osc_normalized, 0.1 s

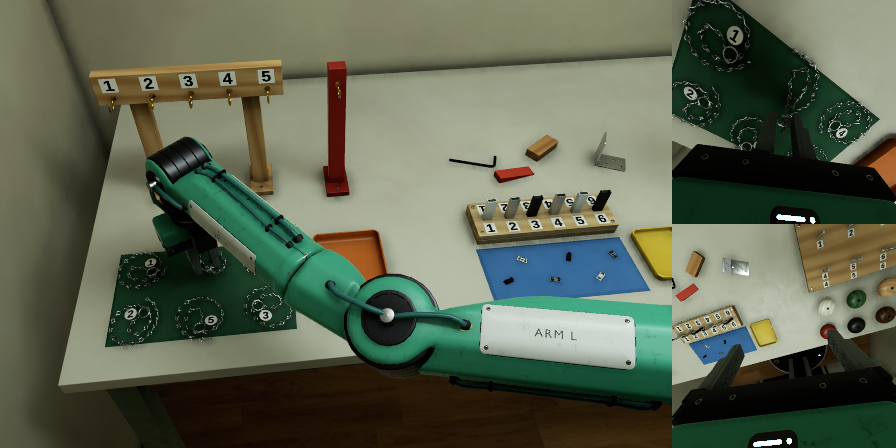R 578 16 345, 0 0 -100, 0 -100 0, 110. L 390 919 50, 0 0 -100, 53 -85 0, 19. Camera -179 701 791, 66 0 -75, 1 -100 0

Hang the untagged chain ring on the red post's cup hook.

[0.000, 0.000, 0.000, 0.000, 0.000, 0.000, -1.00, 0.012, -0.008, 0.155, 0.013, 0.005, -0.022, 0.73]
